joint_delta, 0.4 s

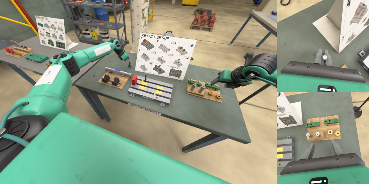R joints 101 55 -101 112 -108 70 57, 639 -262 172, 47 3 -88, 7 -100 0, 60. L joints 77 43 -83 55 -74 56 -43, 819 373 55, 39 -41 -82, -72 -70 0, 9. Torso joints 638. Base. Camera 128 28 563, 59 23 -78, 36 -93 0

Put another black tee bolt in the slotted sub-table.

L562520499541479544574491
